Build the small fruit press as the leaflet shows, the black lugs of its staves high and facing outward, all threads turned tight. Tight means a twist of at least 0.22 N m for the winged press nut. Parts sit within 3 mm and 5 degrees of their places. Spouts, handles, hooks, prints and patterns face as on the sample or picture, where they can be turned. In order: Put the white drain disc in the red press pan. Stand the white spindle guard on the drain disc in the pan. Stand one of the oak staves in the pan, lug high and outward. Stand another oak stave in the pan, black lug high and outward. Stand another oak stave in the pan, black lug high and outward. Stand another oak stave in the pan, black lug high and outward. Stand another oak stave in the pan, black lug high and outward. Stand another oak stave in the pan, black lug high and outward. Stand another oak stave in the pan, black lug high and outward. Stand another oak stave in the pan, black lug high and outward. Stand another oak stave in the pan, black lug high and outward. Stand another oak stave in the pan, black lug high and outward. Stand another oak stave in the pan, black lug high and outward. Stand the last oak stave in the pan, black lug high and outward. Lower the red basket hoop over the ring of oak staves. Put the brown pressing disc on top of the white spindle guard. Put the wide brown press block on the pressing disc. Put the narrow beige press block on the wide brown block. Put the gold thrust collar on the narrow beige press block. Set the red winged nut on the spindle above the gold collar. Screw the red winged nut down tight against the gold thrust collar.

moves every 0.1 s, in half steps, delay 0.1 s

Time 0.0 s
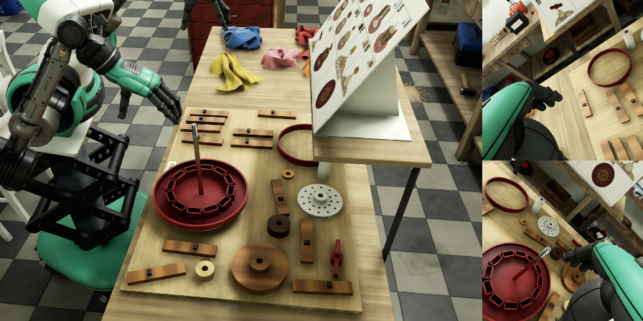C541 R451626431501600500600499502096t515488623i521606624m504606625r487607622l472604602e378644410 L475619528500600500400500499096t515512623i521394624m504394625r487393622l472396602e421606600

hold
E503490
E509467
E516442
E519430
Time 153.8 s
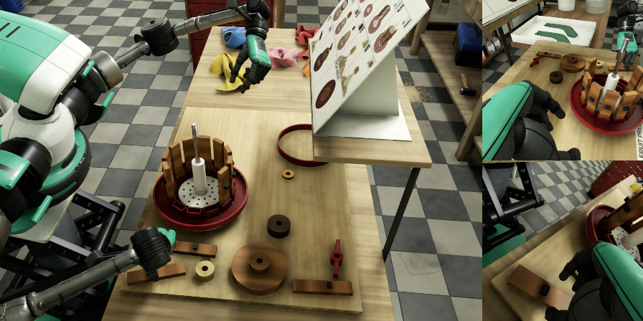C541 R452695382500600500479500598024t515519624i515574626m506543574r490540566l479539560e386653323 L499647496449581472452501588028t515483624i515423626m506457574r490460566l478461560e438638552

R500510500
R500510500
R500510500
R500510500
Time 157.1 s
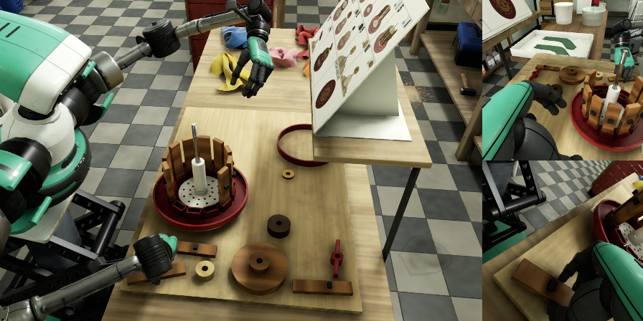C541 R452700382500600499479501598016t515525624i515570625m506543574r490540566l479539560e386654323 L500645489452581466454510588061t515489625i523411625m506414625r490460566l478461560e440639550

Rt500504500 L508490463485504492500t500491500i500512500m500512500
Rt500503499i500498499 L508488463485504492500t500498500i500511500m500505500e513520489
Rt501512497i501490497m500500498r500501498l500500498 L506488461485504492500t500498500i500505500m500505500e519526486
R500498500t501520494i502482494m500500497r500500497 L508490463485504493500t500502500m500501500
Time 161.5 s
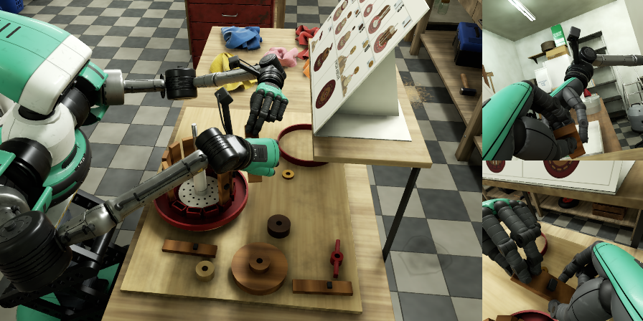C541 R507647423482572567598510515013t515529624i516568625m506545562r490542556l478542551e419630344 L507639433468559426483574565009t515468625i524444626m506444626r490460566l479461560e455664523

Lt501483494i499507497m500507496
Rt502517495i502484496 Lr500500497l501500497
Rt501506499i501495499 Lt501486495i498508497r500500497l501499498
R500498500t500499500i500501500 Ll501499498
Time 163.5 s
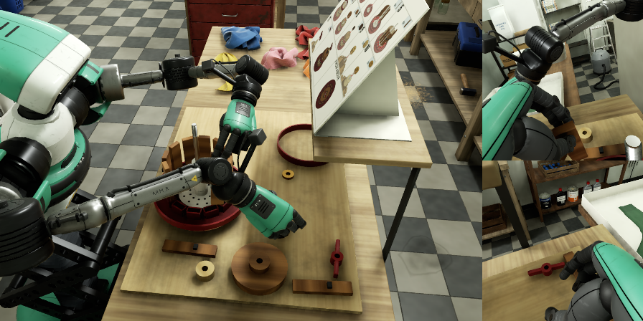C541 R528668391540581543564509423025t515519624i516575625m506544574r490540566l478539560e418623347 L486651421462587468488530595007t516466624i524443625m507444625r490458556l478458551e456650519

R534552458490556501500e549512543 L479506492530480501500
R534552458490558501500e553524547 L483502496526478503500
R534554458492558501500 L488500497524476503500
R534556458492556503500 L494504497522476502500
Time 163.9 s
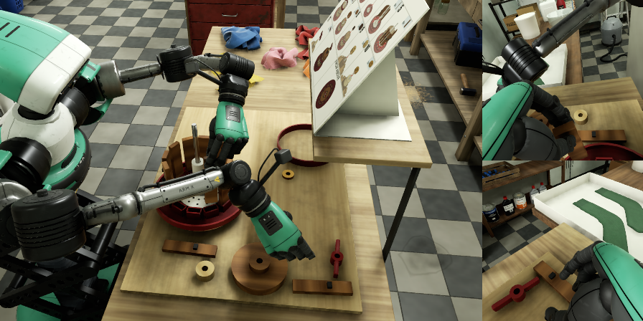C541 R534678382551583522533505406025t515519624i516575625m506544574r490540566l478539560e425625353 L483652420464591479475512596007t516466624i524443625m507444625r490458556l478458551e455645520

R534552462492554503500e559548566 L496510498518480500500e498482498
R531554467492548501500e555560567 L496520500512486501500e497488506
R526552479494532501500 L496526500506492501500e497496508
R519544490496514500500 L498522500
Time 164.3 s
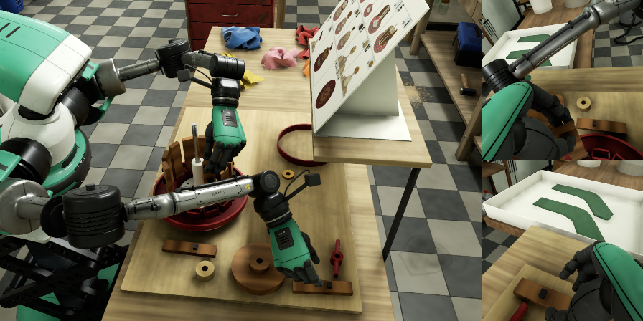C541 R542690373554584498496500400025t515519624i516575625m506544574r490540566l478539560e439637369 L482656420465593485462501592007t516466624i524443625m507444625r490458556l478458551e454640521

R510526497 L496514500
hold
R500498500
hold
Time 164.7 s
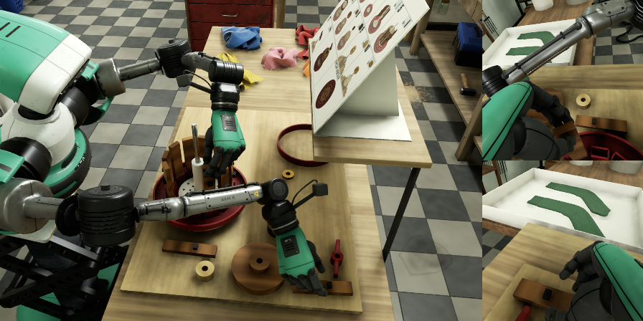C541 R544694373554584496494499400025t515519624i516575625m506544574r490540566l478539560e440640371 L482658420465593485462500592007t516466624i524443625m507444625r490458556l478458551e454641521

R498500500 L500500500
R500502500 L500504498498500498500
R500504500 L498508498497500494500
R500506502502500498500 L496510498497500494500
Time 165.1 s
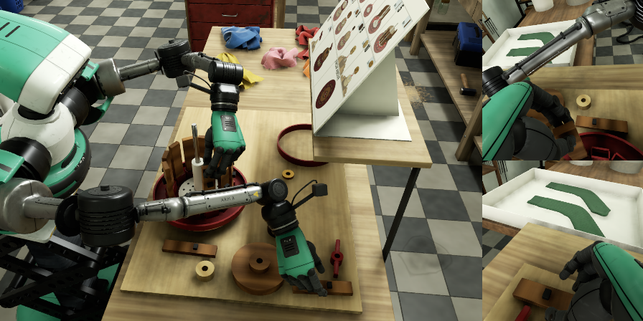C541 R544694373554584496495499400025t515519624i516575625m506544574r490540566l478539560e440640371 L482659420466593484462502592007t516466624i524443625m507444625r490458556l478458551e454641521

R500504502 L494510501497502494500
R500506500 L496510500
R500506500 L498508500498500498500
R500506500 L500510500
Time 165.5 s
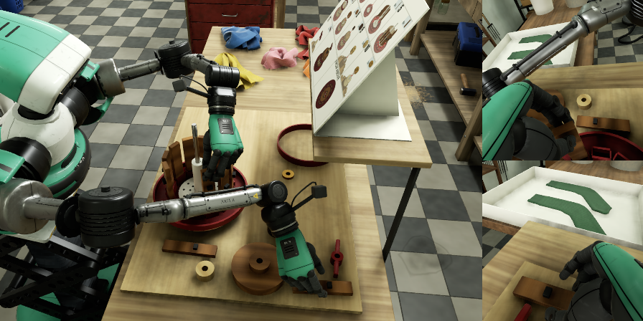C541 R544696373555584497494500400025t515519624i516575625m506544574r490540566l478539560e440641371 L481661420469594483463504593007t516466624i524443625m507444625r490458556l478458551e454643523

R498504500 L500510500
R498504502 L500510500
R500504500 L500510500
R500506500 L498510500
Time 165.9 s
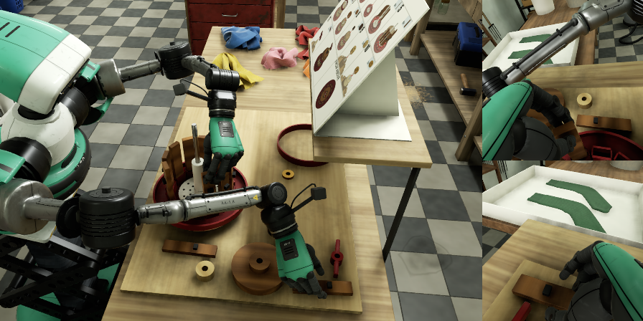C541 R544697373555584497494500400025t515519624i516575625m506544574r490540566l478539560e440641371 L482663420469594482462505592007t516466624i524443625m507444625r490458556l478458551e454644524

R500506500 L498510500
R498504500 L498510500
R498504500 L500510500
R498504500 L500508500
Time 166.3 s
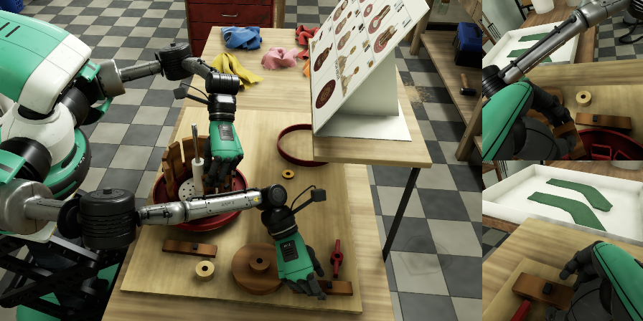C541 R544698373555584497495500400025t515519624i516575625m506544574r490540566l478539560e441642371 L481665420469593482462505592007t516466624i524443625m507444625r490458556l478458551e454645524

R500506500 L500508500i499507498m499508496r500499500
R500506500
R500506500 L498502500
hold
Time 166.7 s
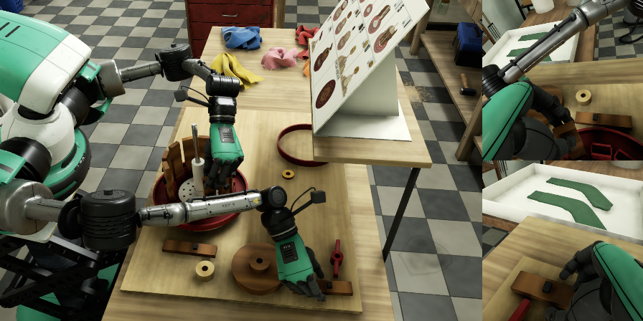C541 R544699373555584497495500400025t515519624i516575625m506544574r490540566l478539560e441643371 L482667420469593482462505592007t516466624i524443626m507444625r490457556l478458551e454646525

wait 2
R500500500t500503500i500498500 Lt501489497i499506498m499506497
Rt500505500i500496500 Lt500496499i500502499m500502499
Lt500501500i500499500m500499500
R500502500t499505500i499496500 L500500498t500501500i500498500
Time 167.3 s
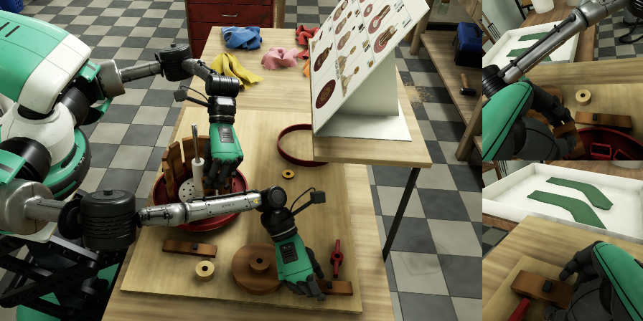C541 R544699373555584497495500400023t516520624i516573625m506544574r490540566l478539560e441643371 L481667420469593482462505592008t516466624i524443625m506444625r490457556l478458551e454646525

Rt499505500i499496500 L500494498t500502500i500498500m500498500
Ri499496500 L500484500t500502500i500497500m500497500
Rt499506500i500496500 L500472500t500505500i500493500m500493500r500501501l500501501
Rt499506499i500495500 L500464500t500511500i500488500m500488500r500500503
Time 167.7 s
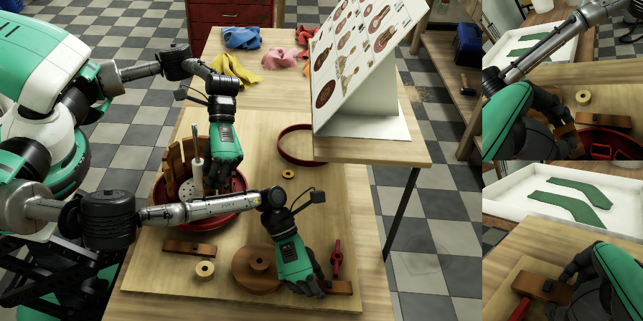C541 R544699373555584497495500400018t516523625i515569625m506544574r490540566l478539560e441643371 L481666420469593482462505592012t516469624i524441625m507441625r490457556l478458551e454646524

Rt499507499i500495500 L500462498t500509500m500489500r500501504l500501504e499478492
Ri501496499 L502464498498500502500t499505500i499494500r500503505l501503505e499480492
Rt500514496i502488496m500500498r500501498l501500498 L508468495492502503500r500502506l501502506
R500500498t501523493i503481493m500500497r500500497 L511470493484502506500r500500504l501501504
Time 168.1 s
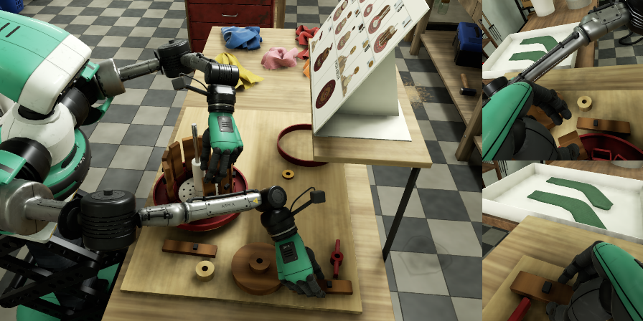C541 R544699373555584497495500400015t516525625i515567626m506544574r490540566l478539560e441643371 L481658420469593482462505592033t515478624i524429626m507429625r490459560l478460554e454642523

R498478498500498500500t501525492i503479493m500500497l501500497 L515474490479502508500r500499503l500499503
R494452499504496500500t501521494i503483495m500500497r500500497l501500497 L515474490477504508500r500500502l500500502
R476434502512484497500t501518495i502485496m500500497r500500497e462448446 L515474488477504508500
R456432507521470494500t501511498i501491498m500500497r500500497l501500498 L515472488477502508500
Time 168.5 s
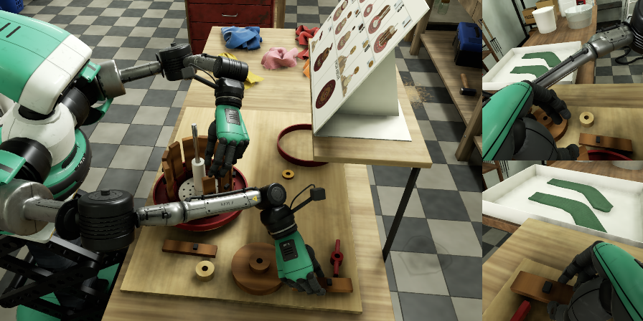C541 R543695373555584499496501400013t515527624i515566625m507544571r490540563l479539557e440641369 L484652418464588471464515592034t515478624i523429626m507428625r490459565l478461559e455645522

R438436506529458491500t501512497i501489497m500500497r500500497l500500498 L515474488475502509500
R433442509533452492500t501514496i502487496m500500497l500500498 L515474488475504507500
R433446511533452491500t502517495i503484495m500500497r500501497l500500498 L517476488477504508500
R433446513535452490500t502519494i503482494m500500497l500501498 L517474488477502508500
